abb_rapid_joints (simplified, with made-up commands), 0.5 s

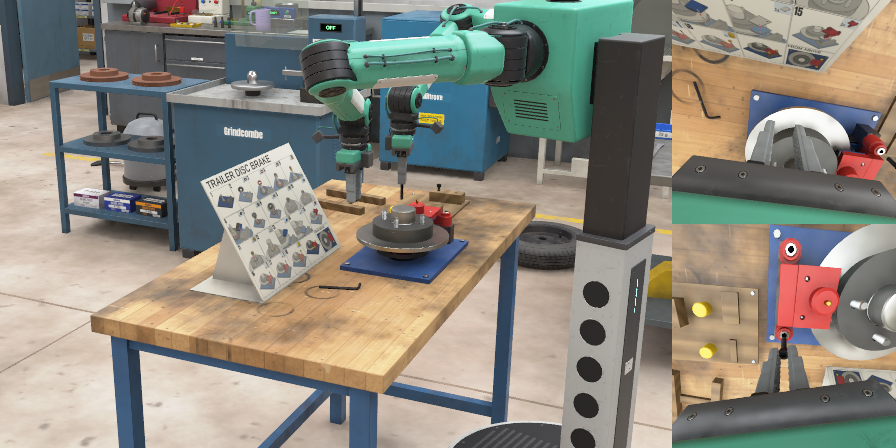R joints 91 2 -115 102 86 -65 -108, 430 93 166, 0 1 -100, -48 88 1, 10. L joints 91 63 -120 125 73 -67 -101, 430 302 166, 0 0 -100, 24 -97 0, 24. Torso joints 837. Base. Camera -921 2082 806, 59 -75 -30, -78 -62 0
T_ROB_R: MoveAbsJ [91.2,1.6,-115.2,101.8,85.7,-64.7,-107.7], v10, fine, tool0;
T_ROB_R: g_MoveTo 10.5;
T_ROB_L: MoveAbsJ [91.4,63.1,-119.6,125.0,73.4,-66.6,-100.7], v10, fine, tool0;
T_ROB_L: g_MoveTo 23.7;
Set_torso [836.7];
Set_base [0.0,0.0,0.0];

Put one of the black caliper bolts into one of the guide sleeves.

T_ROB_R: MoveAbsJ [89.3,0.8,-116.7,100.9,82.7,-63.5,-106.5], v50, fine, tool0;
T_ROB_R: g_MoveTo 0.0;
Set_base [0.1,0.1,0.0];
